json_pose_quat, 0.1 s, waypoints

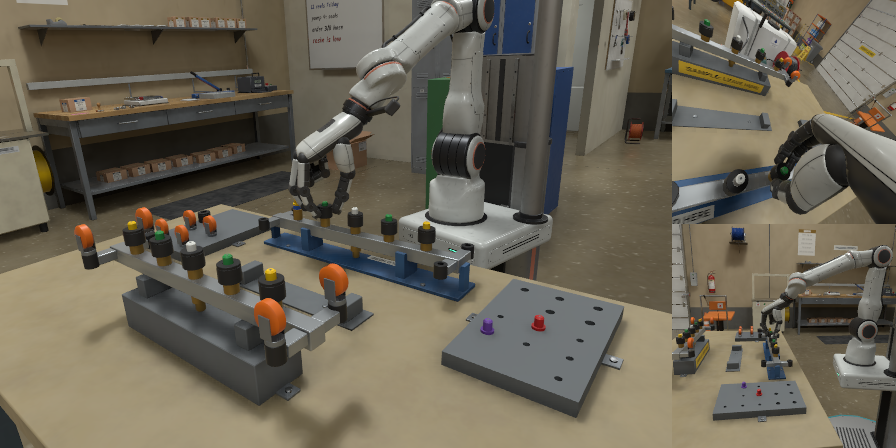R 538 42 107, 0 1 -100, 90 -43 0, 23, tips 22 45 176, 33 89 178, 8 89 178, -14 61 80, -31 60 72. Base. Camera 1085 815 402, -56 -76 -33, -79 61 -5
{"arm": {"position": [0.538, 0.042, 0.107], "rotation": [0.003, -0.845, -0.535, -0.001], "gripper": 0.023, "thumb": [0.022, 0.045, 0.176], "index": [0.033, 0.089, 0.178], "middle": [0.008, 0.089, 0.178], "ring": [-0.014, 0.061, 0.080], "little": [-0.031, 0.060, 0.072]}, "base": [0.000, 0.000, 0.000]}

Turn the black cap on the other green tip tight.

{"arm": {"position": [0.538, 0.044, 0.108], "rotation": [0.002, -0.974, -0.224, 0.003], "gripper": 0.008, "thumb": [0.024, 0.057, 0.173], "index": [0.032, 0.080, 0.176], "middle": [0.009, 0.081, 0.175], "ring": [-0.014, 0.061, 0.079], "little": [-0.031, 0.060, 0.073]}}
